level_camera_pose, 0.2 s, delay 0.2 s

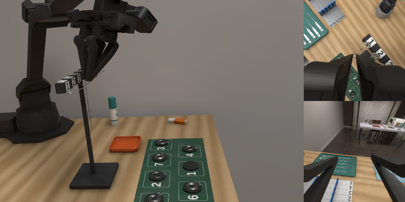R -241 45 -60, 93 36 -5, 0 -14 -99, 66. L -113 98 489, -27 94 -22, -67 -2 74, 7. Camera 1157, -2 30 95, 100 7 0
R440511235593536495500486401066 L472524372473594478433498574007

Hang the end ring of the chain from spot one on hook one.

L470526372473594477432499574002
